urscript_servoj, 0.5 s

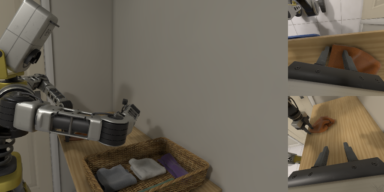R joints 79 39 -88 91 -56 45 -56, 485 -11 157, 3 82 -58, 100 -3 0, 45. L joints 91 68 -123 133 64 -70 49, 292 266 15, 3 7 -100, 36 93 7, 40. Torso joints 447. Base. Camera 53 -903 532, 55 81 -21, 83 -55 4
servoj([1.3814, 0.6858, -1.5407, 1.5938, -0.9711, 0.7817, -0.9814]) # right
rq_move(150) # right
servoj([1.5931, 1.1861, -2.1469, 2.3221, 1.1245, -1.2224, 0.8603]) # left
rq_move(162) # left
set_torso([0.447])
set_base([0.000, 0.000, 0.0000])

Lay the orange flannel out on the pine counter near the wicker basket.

servoj([1.3814, 0.6851, -1.5406, 1.5926, -0.9708, 0.7821, -0.9816]) # right
servoj([1.5888, 1.1713, -2.1521, 2.3189, 1.0913, -1.2537, 0.8837]) # left
rq_move(213) # left
set_base([0.000, 0.000, 0.0002])
